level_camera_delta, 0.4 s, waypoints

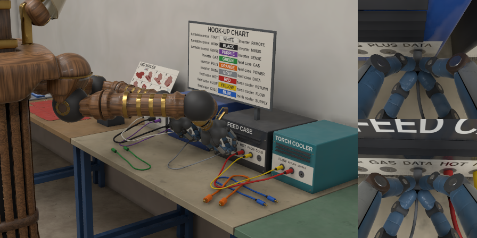R 221 749 2242, 54 72 43, 4 49 -87, 8, tips 0 -18 179, 18 0 179, 3 10 172, -10 -5 173. L 89 746 2419, 56 72 41, 83 -49 -26, 8, tips 0 18 178, 18 0 179, 3 -10 172, -11 4 173. Base. Camera 821, 0 26 96, 100 -1 0

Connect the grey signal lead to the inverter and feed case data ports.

R499499499500500500492t500500500i499500500m494491494r512504492 L499499499500500500527t500523500i511500500m499490499r490499499 B500500500
